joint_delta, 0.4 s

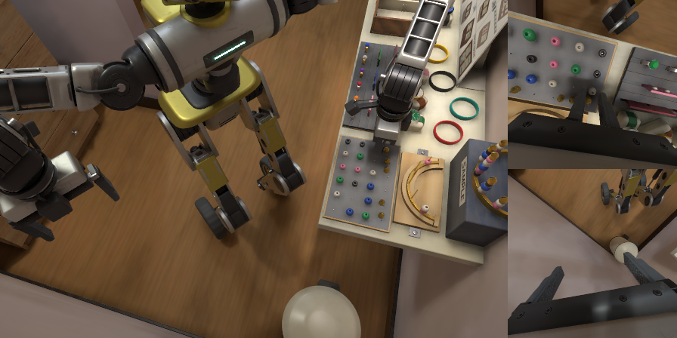R joints 36 116 -8 120 -56 103 -156, 252 -392 272, 0 0 -100, 0 100 0, 110. L joints 111 56 -122 122 -88 72 -79, 368 230 43, 0 0 -100, -63 78 0, 23. Torso joints 355. Base. Camera 627 -238 812, -43 20 -88, 56 82 -9

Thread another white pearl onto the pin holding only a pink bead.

R500500500500500500500500 L484497495496485487503500 B500500500
